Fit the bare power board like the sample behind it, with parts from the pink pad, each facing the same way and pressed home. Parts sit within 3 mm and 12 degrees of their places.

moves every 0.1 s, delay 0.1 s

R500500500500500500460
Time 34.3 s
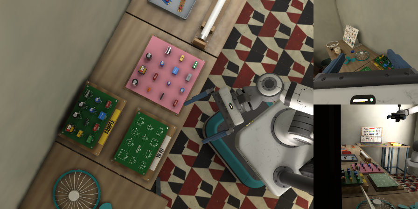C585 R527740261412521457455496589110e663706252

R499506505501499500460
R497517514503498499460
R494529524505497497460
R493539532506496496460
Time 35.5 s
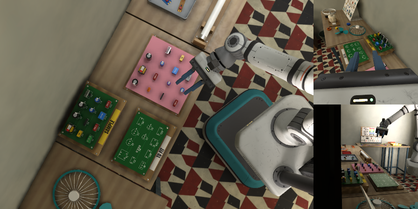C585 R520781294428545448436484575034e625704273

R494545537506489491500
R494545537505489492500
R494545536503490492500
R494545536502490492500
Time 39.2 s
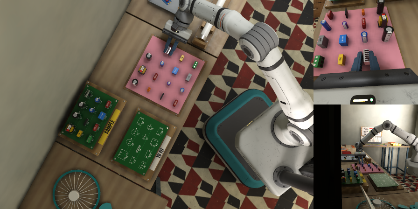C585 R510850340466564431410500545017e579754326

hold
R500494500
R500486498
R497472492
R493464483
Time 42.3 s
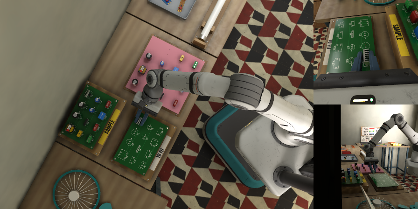C585 R481844264467565431410501544016e564740284

R500508500
R500507500
R499507499
R499509498
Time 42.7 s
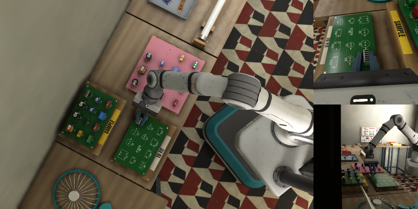C585 R481847264467565431410502544016e563742285

R499511497
R498514496
R498514496
hold
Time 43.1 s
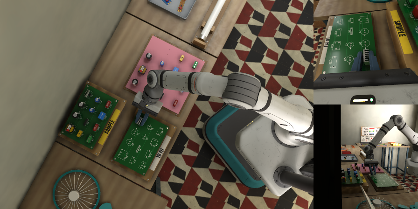C585 R481847264467564431410501544016e562743285

R499509497
R499505498
R500501499
R500499500
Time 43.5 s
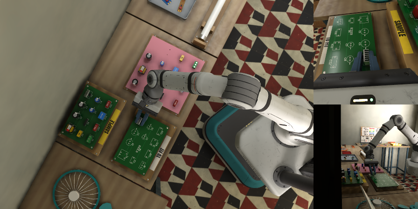C585 R481847264467564431410501544016e562743285

R500498500
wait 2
R500498500500500499510
R500499500
hold
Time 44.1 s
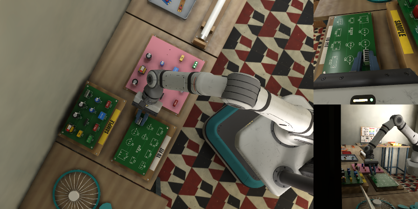C585 R481847264467564431410502544016e562742285

hold
hold
hold
hold
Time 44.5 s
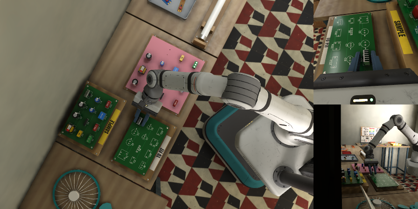C585 R481847264467564431410502544026e562742285

hold
hold
hold
R501501500
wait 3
R500489503
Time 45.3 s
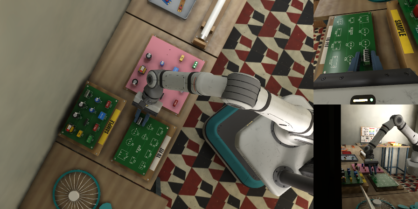C585 R482847264467564431410502544026e562742285

R501479509500500500515
R504477524
R506484540500500501500
R506490551
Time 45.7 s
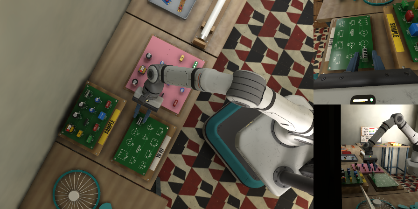C585 R482841268467564431410502544033e565739287

R507492553
R508494552499500501500
R507495552
R507495553
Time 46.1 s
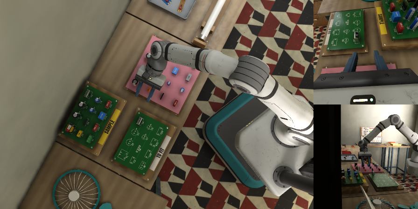C585 R485837292466563430410501544041e568741297

R507494552500500501500
R508494552
R507494552499501501500
R507495552
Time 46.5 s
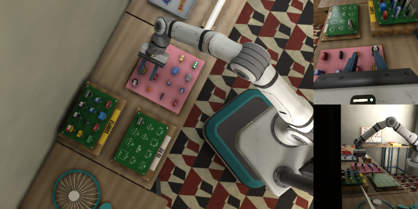C585 R487835313466562430410500544041e570746308

R507498550499500501500
R505507538
R503516523
R501514509
